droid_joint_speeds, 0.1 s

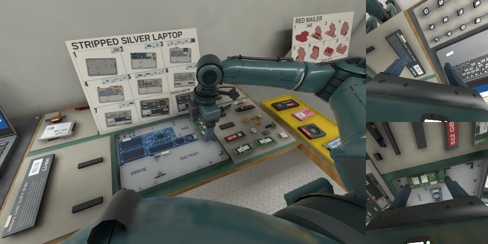R joints 85 53 -87 118 87 -91 154, 400 -200 29, 0 0 -100, -100 -1 0, 87. L joints 109 80 -97 117 -82 99 0, 369 368 110, 0 0 -100, 60 80 0, 92. Torso joints 256. Base. Head -20 46. Camera 105 -27 403, 66 -24 -72, -34 -94 0

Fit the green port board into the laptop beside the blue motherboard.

[-0.04, 0.00, -0.02, 0.00, -0.04, 0.03, 0.00, 0.31, 0.00, 0.00, 0.00, 0.00, 0.00, 0.00, 0.00, 0.16, 0.000, 0.000, 0.000, 0.00, 0.00, 0.00]
